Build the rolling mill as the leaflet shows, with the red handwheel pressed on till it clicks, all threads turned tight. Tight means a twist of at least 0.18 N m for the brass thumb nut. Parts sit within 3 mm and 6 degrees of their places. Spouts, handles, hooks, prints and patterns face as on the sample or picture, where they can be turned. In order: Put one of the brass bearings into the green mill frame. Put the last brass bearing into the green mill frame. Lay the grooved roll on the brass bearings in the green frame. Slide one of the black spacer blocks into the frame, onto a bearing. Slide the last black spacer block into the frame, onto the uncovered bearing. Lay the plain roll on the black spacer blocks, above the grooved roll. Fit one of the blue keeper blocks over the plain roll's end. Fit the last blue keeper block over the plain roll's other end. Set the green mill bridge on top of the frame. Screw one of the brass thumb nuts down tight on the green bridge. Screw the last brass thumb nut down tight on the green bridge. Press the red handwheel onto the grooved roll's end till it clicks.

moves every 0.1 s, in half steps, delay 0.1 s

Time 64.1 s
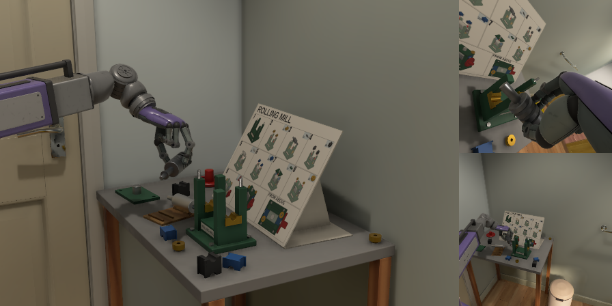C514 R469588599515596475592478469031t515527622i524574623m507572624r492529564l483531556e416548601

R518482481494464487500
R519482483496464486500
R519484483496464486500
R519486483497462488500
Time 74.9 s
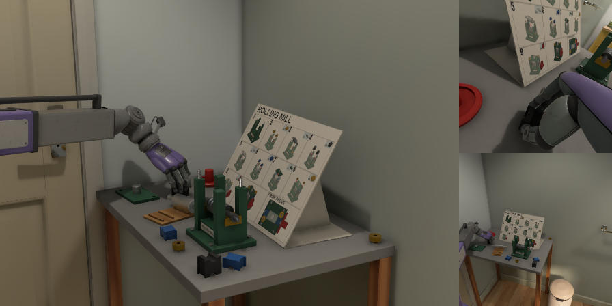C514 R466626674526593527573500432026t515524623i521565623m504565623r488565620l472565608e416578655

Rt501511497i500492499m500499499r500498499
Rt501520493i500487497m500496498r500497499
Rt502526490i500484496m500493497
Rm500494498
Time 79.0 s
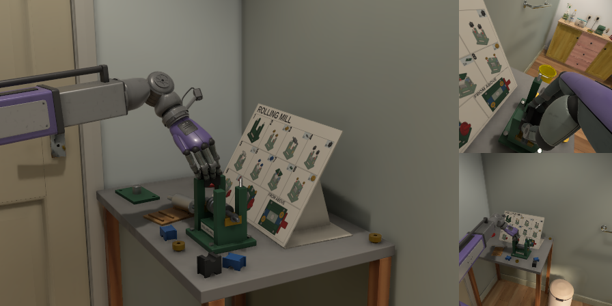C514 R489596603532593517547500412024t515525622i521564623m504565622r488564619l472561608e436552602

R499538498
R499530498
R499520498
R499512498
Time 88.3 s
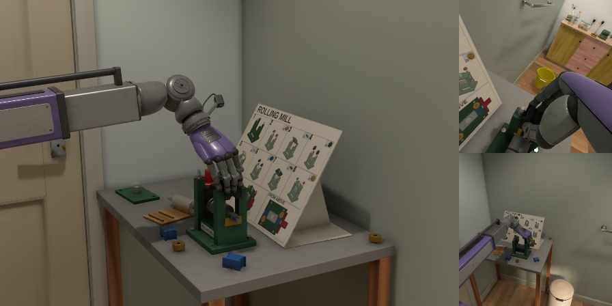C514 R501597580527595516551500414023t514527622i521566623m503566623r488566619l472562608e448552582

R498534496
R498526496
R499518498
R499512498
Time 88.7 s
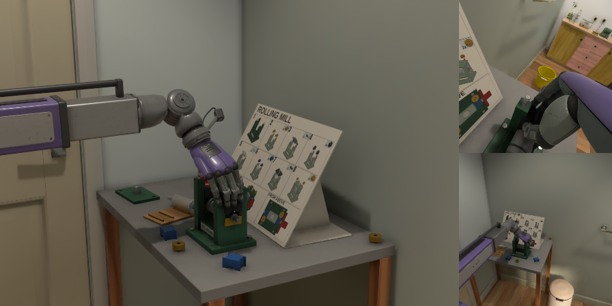C514 R501605580527595516551500414023t514527622i521566623m503565623r488566619l472562608e447558582

hold
hold
Rt501518494i500491498m501491497
R499494498t500506498i500497499m501497499r500499500
Rt500499500i500501500m500501500r500501500
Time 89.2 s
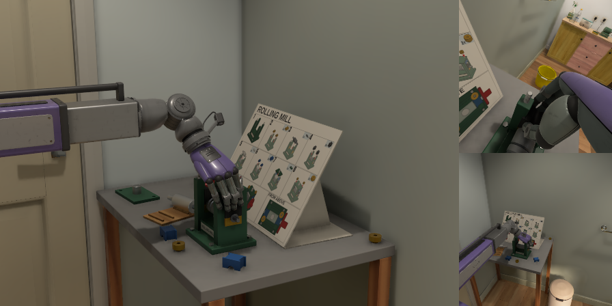C514 R501606580527595516551500414024t514527622i521566623m503566623r488566619l472562608e447560582

Rl500501500
Ri500501500m499501500r500501500l500502500
Rt500500499i500501500m500501500r500502500l500502500
Rt500498500i500503500m500503500r500504500l500504500
R498496496t500494499i500506500m500507499r500507500l500508500
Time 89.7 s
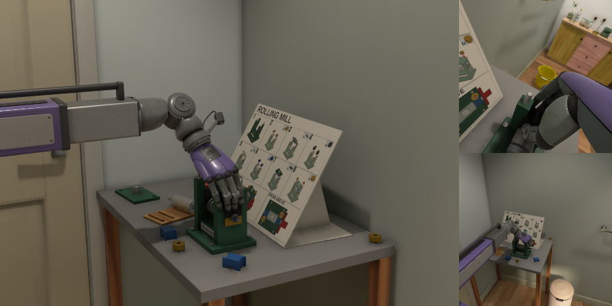C514 R501606580527595516551500414028t514525622i521568623m503568624r488567619l472564608e448559582

R498490496t501492500i500509500m500509499r500509500l500511500
R499480498t501491500i500511500m501510500r500511500l500515499
R499464498m501508500
R497454499i500503500l500507499
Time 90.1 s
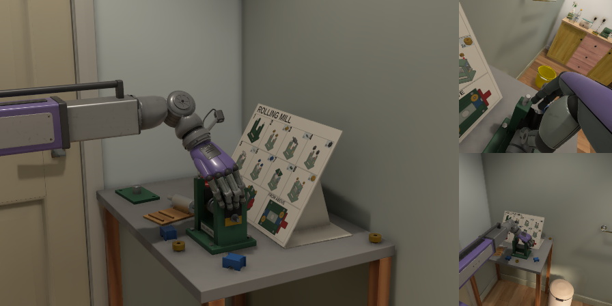C514 R501604579527595516551500414046t515517622i521578623m503577623r488577619l472576607e448558582

R497460499m500502500
R499472498
R501486497
R499494498
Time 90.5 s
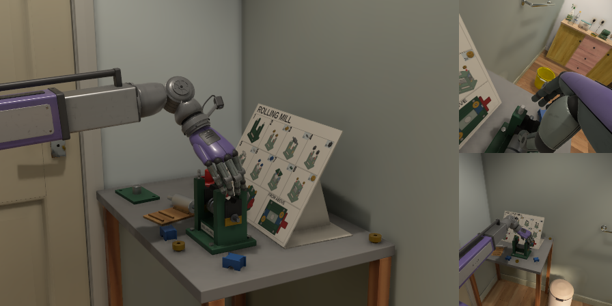C514 R501596580527595516551500414053t515514622i521581623m504582623r488582619l472583606e447551582

hold
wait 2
Rt500497500i500504500m500501500r500499500
Rt500490501i501511499m501507501r500487498l500495501
Rt500483501i502518498m502515501r501468487l503476499
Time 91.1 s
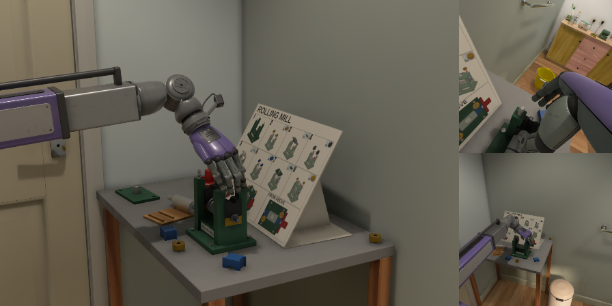C514 R501596580527595516551500414056t515512622i521584623m504583623r488581619l472583606e447551582

Rt500481500i502517497m502519500r503459472l507458484
Rt500486499i502511497m502516499r503466464l508460470
Rm501509499r503482473l506476468
Rr501494486l503492483
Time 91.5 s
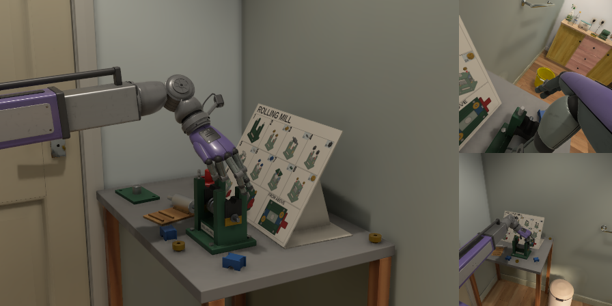C514 R501596580527595516551500414093t515492622i524602620m506603623r491534587l479537586e447551582

Rl502499492
R499496498500498500500t500502500i500499501m500498500l502499495
R498490501498494501500t500505500i500495502m500495500r500500499
R496484506496490502500t500508500i500492502m500492500
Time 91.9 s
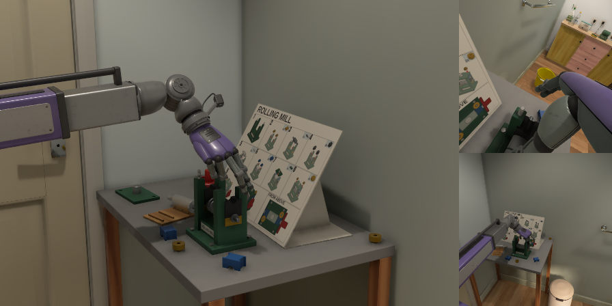C514 R501595580526595516552500414093t515491622i524602620m506604623r491532579l481533572e447551582

R490474517494480501500t500510500i500491503m500490500
R484466529492472501500t500511500i500491502m500489500
R477468538490468502500t500510500i500492502m500490500
R475476543490464502500t500504500i500497501m500496500
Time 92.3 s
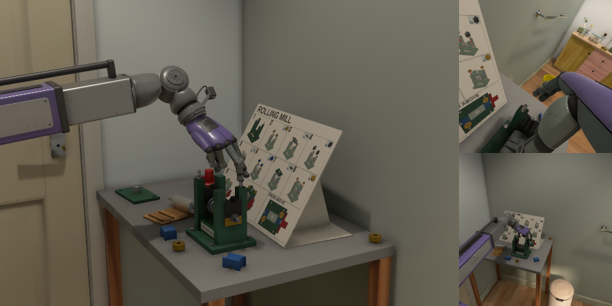C514 R498590585523596515565497424072t515504622i524591623m506591623r491532578l482532571e445547583

R472484547489464500500t500502500i500497500m500497500
R472492551489464500500t500501500
R472498551490464502500i500499500m500500499
R472502551490464502500t500505500i500497501m500496500r500499499l501500499
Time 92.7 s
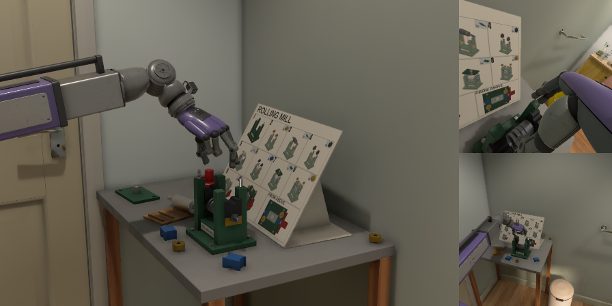C514 R492587595518598512582492444065t515507622i524587623m506587623r491532578l482532571e438545588

R471506549490464502500t499500500i500499500m500499500l501500500
R471510549490464502500t500503500i500498500m500498500
R473514549490464502500t500499500i500501500m500501500l500500501
R473516549492464501500
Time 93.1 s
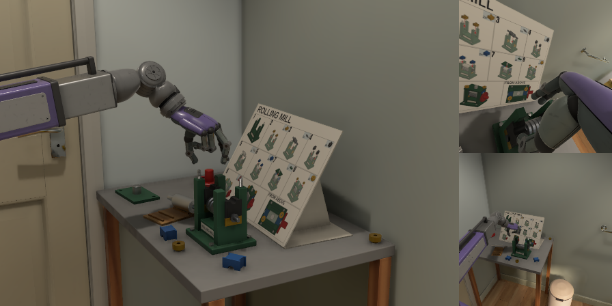C514 R486589606514599508594489469060t515510622i524585623m506585623r491531578l482532570e432546592

R474518546492464501500
R474518546490464502500m500501500
R473520549490464502500
R474522546490464502500
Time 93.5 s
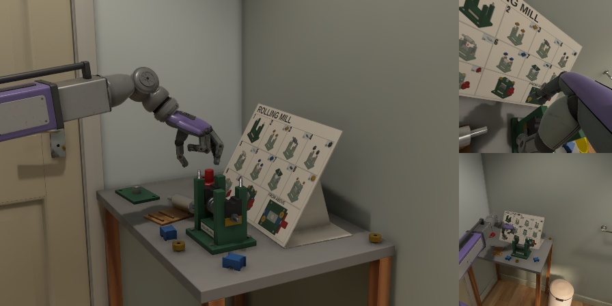C514 R481594617511599504599489496062t515509622i524586623m506586623r491531578l481532570e428549597

R474524546490464502500
R475526543490464502500
R475528543490464502500
R475528543490464502500
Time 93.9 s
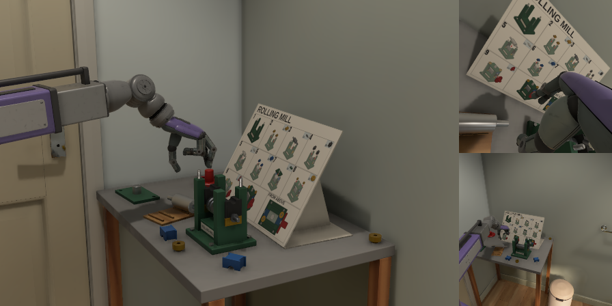C514 R475600627509600498597491523063t515509622i524586623m506587623r491531578l481532570e425553601

R477530543490466502500
R478532540492464501500
R477536538490464502500
R479540533490464502500
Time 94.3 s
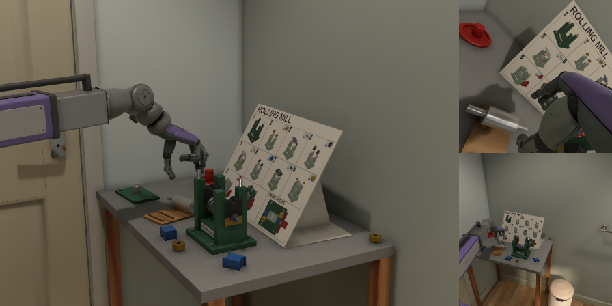C514 R470607636510599492587495548063t515509622i524586623m506587623r491531578l481532570e424558606

R490544522492468501500
R495546509494474502500
R500534500496486502500
R501520497
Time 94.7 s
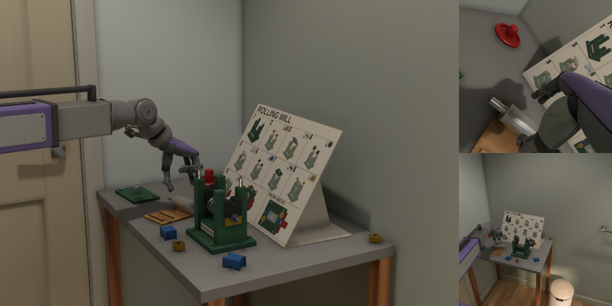C514 R468617641510599488575500566063t515509622i524586623m506587623r491531578l481532570e426564608

R501508497
hold
hold
R500512496t500502500i500502500m500498500
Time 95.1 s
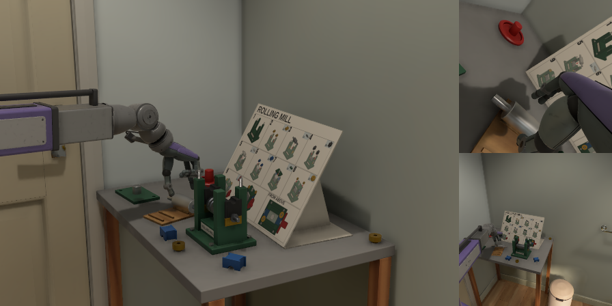C514 R469619640510599488575500566063t515509622i524586623m506587623r491531578l481532570e426567608

R501526493t500506500i500499500m500495500
R503534492t500505500m500495500
R504532494i500497500m500495500
R502524495i500497500m500495500
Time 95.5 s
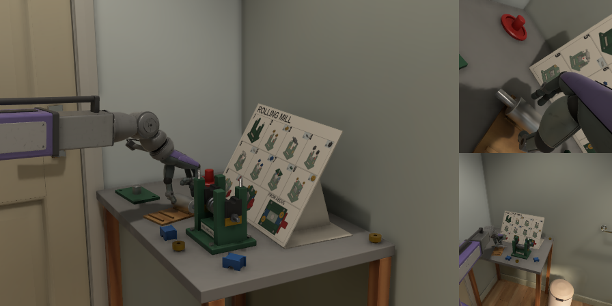C514 R469624640510599488575500566055t515514622i524586623m506582623r491531578l481532570e427571608

R500514496m500495500
R500506496t500501500i500497500m500495500
Rt500502500m500495500
Rt500503500i500498500m500495500
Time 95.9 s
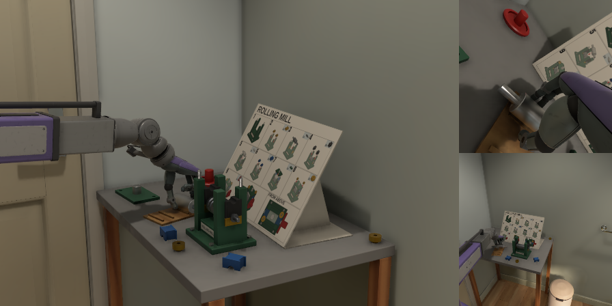C514 R470628639510599488575500566049t515515622i524582623m506576623r491531578l481532570e427574607

Rt500503500i500498500m500495500
Rt500503500i500498500m500499500
Rt500503500
Rt500503500i500498500
Rt500504500i500498500
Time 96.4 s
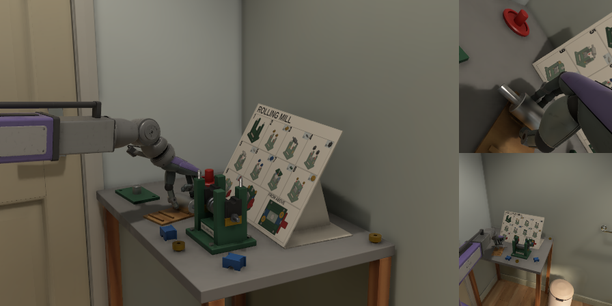C514 R470628639510599488575500566042t515519622i524579623m506573623r491531578l481532570e427575607

Rt500505500i500498500
Rt500505500i500497500
Rt500505500i500494500
Rt500500499i500492500
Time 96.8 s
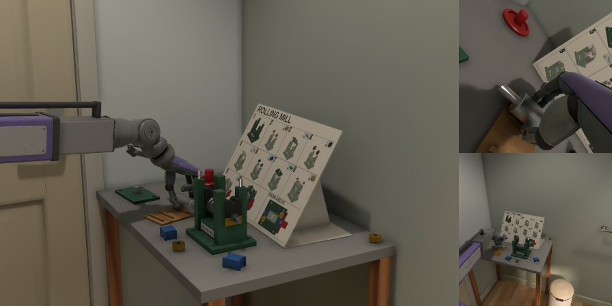C514 R469628639510599488575500566036t515523623i524576623m506574623r491531578l481532570e427575607

Ri500492500
Rt500507498i500495499m500496499
Rt501520494i499491498m500490497r500500497l501500498
Rt503531489i498485496m499485495r500499496l502499496
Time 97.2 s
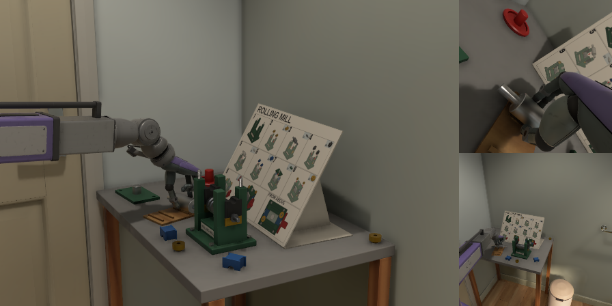C514 R470628639510599488575500566033t515524622i524572623m506573623r491531578l481532570e427575607

Rt504533487i498483496m499484494r500499496
R499496498r500499496l502500496
Rt504531487r500499496l502500496
Rr500499496l501500496
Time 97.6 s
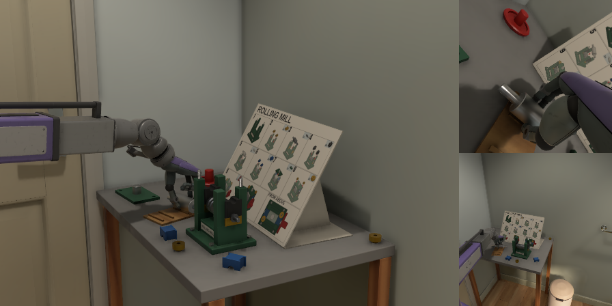C514 R470628639510599488575500566031t515525622i524571623m506572623r492530573l483531565e427575607

Rr500499496l501499496
Ri498483496r500499496l501500496
R499490498r500499496l501500497
R499480498r500499496l500500498
R501456497
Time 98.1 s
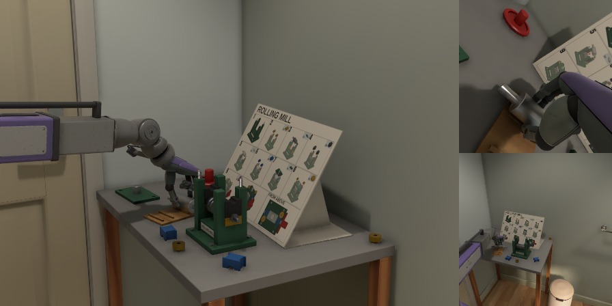C514 R469628639510599488575500566031t515525622i524571623m506572623r492528568l484531559e427574607

R501430493r500500497l500500499
R505406482504500498500
R511394469505502496500
R519398453507506491500
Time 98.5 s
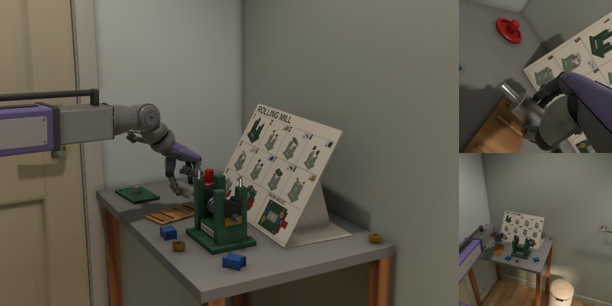C514 R470616638511599489575499566031t516525622i524571623m506572623r492528565l483531557e427565606

R524410440511510484500
R529418431512512482500
R532426423512514482500
R535438415512514482500
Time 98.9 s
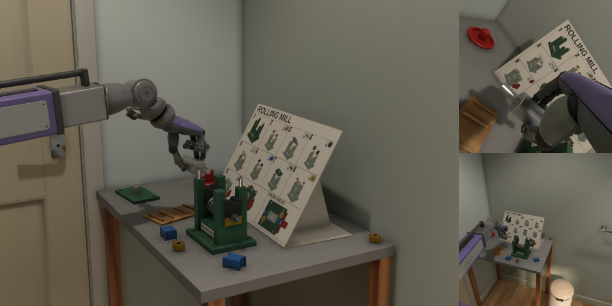C514 R476597627519598495578488561031t516525622i524571623m506572623r492528565l483531557e426552594

R536446411511512480500
R538458407511512480500t502531487m500485495r500501498
R539468405514512481500
R538490407512512482500
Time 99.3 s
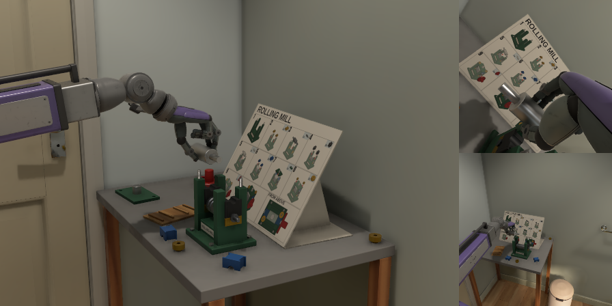C514 R484586608532595501581472552031t516525622i524571623m506571623r492528565l483531557e426548578

R536512412512512482500
R522536440509510485500
R507550471505506491500
R499540492
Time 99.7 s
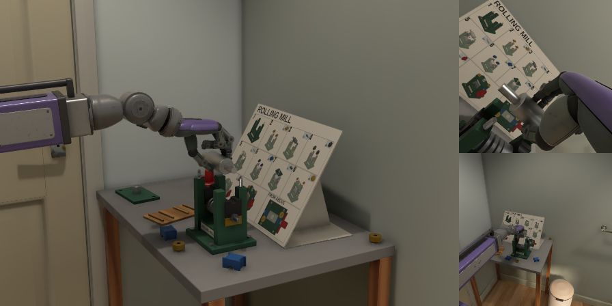C514 R492589592544590506580458542031t515525622i524571623m507572623r492529564l483531557e426556564

R497522497
R497506499499500498500
hold
hold
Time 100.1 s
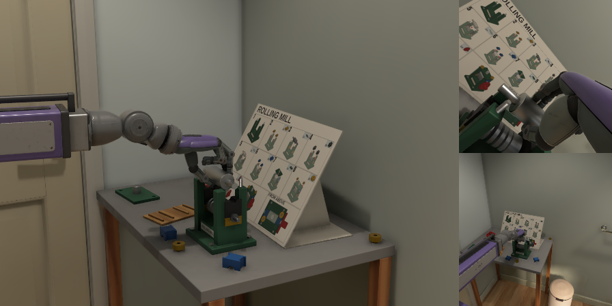C514 R493596591545589506580456541031t515525622i524571623m507571623r492529564l483531557e426562563

hold
hold
R496506500497502499500
R496518500497504499500
R497516497497504499500
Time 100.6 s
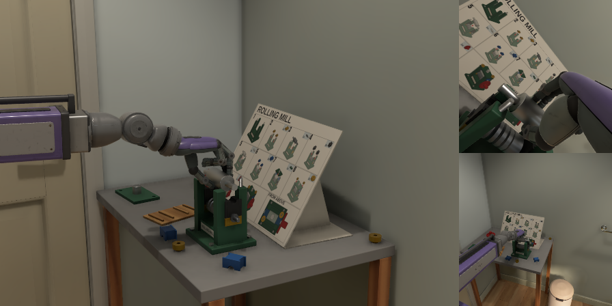C514 R493598591546589504580456541031t515525622i524571623m507571623r492529564l483531557e425563564

R497508497
R497504497
R497506499
R497510499
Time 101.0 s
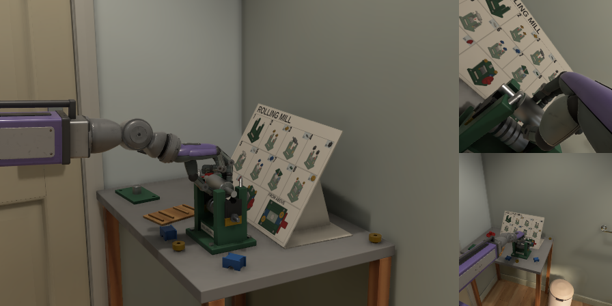C514 R493601591546589503580457540031t515525622i524571623m507571623r492529564l483531557e425566565

R497512499
R497510497
R497504497
R497498499
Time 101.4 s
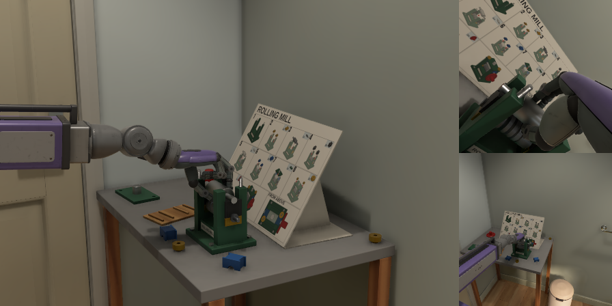C514 R492605591546589503580457540031t515525622i524571623m507571623r492529564l483531557e425569565

R497496499
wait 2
R499502498t501517495i499492499m500492498
Rt500499500i500499500m500499500r500500501
R498502496i500501500m500501500r500500499
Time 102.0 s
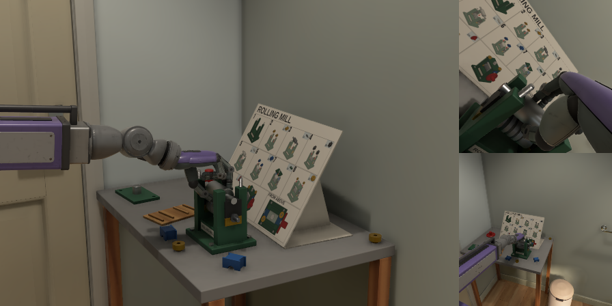C514 R492605591546588503580456540031t515525622i524571623m507572623r492529564l483531557e425570565

Rt500499500r500500499
Rm500500499r500500499
Rt500499500i500501500m500500499
Rt500495500i500504500m500504500r500500501l500500501
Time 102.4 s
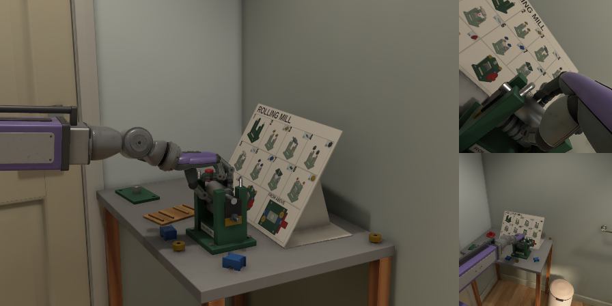C514 R492606591546589503580456540035t515523622i524573623m507574623r493529565l483531557e425570565

Rt500491500i499509500m500508500r499501505l500499505
Rt500493500i499507500r499501506l500501508
Ri500503500m499503500l500501505
R500496500t500502500i500499500m499498500r499502509l500502509
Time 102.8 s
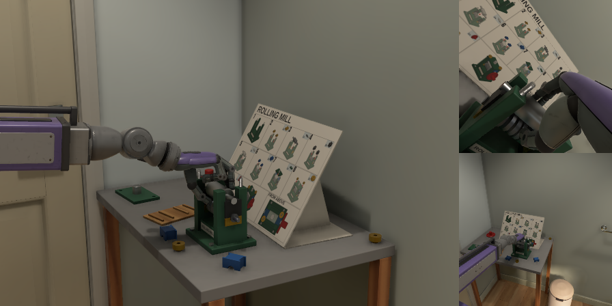C514 R492606591546589503580457540050t515516622i524581623m507581623r492529569l483530561e425570565

R500488500t500506500i500496500m500495500
R499478498t500505500m500495500
R499456498t500502500i500496500m500495500
R497436497501500502500i500496500
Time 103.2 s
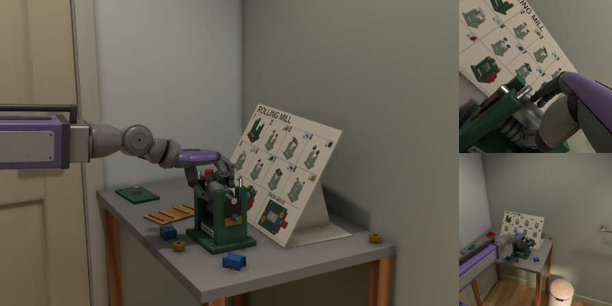C514 R492604591546589503580457540043t515520622i524578623m506577623r491531578l482532570e425569565

R486432493504500515500t500500499i500498500m500499500r500500499
R475440487507500527500t500508498i500494499m500495499r500499497l500500499
R460460487508498534500t501509498i500494499m500494499r500499496l501500497
R447482488509498535500t500499500i500499500m500501500r500500499l500501501
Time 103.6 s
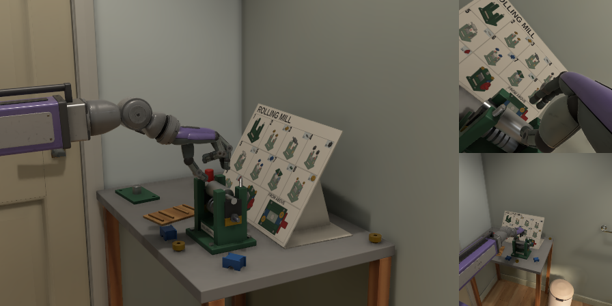C514 R489591590537593505585464539037t515522621i524574623m506574623r491531578l482532570e425555563

R443504490509498535500i500503501m500503501r500500501
R444520491510498537500t499495502
R449534494508498538500t500498501
R453544496507500536500
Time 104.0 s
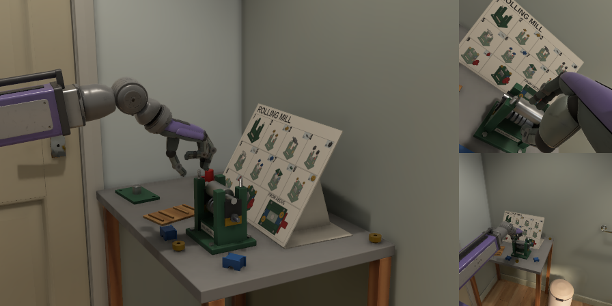C514 R477591588512599512591484539037t515521622i524574623m506574623r491531578l482532570e424549559

R452554501507500532500
R454564505507500525500
R465582515
R480590524500500504500
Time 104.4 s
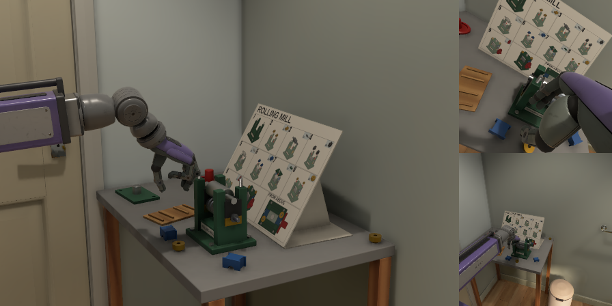C514 R466603589489598517592503539038t515521622i524574623m506574623r491531578l482533570e424555558

R488582523
R495564518
R496542511
R497522503
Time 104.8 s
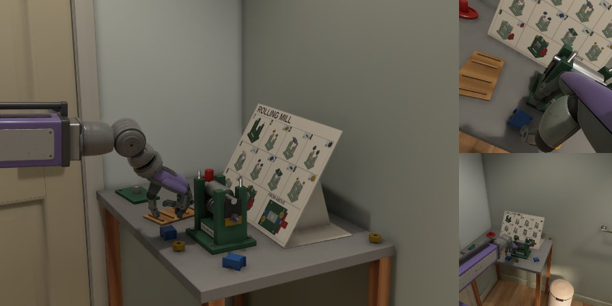C514 R463620594487598517592505539038t515521622i524574623m506574623r491531578l482533570e422568561

hold
R499500498
hold
hold
R500506500
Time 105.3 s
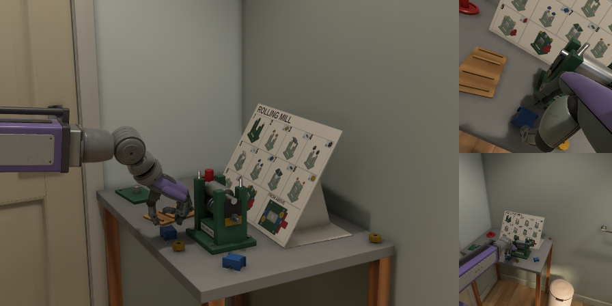C514 R463623594487598517592505539038t515521622i524574623m506574623r491531578l482533570e422571562

R499516503
R497520503
R496518502
R498514501
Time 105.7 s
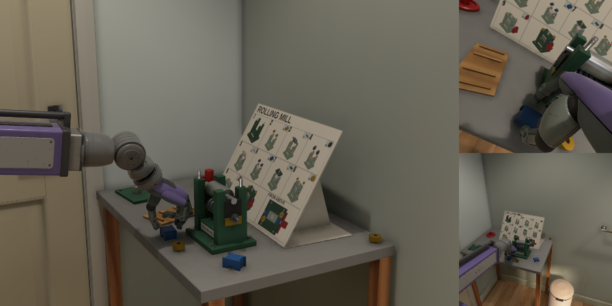C514 R462626595487598517592505539038t515521622i524574623m506574623r491531578l482533570e422573563

R498510501
hold
hold
hold
R499500498t500504500i500492500m500496500
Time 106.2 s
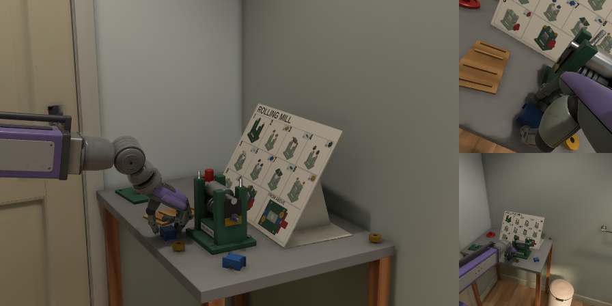C514 R462628595487598517592505539038t515521622i524574623m506574623r491531578l482533570e421575563

R499502498t500506500i500491500m500495500
Ri500491499m500495500
Rt500505500i500496499m500495500
Rt500499500m500495500
